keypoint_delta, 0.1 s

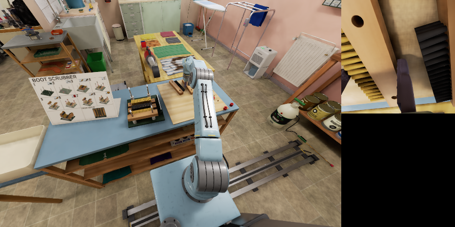R 128 631 798, 0 100 0, -94 0 -33, 70. Base. Head -19 52. Camera 665, 0 78 62, 100 0 0

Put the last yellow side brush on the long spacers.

R502506501500500500500500500 B500500500
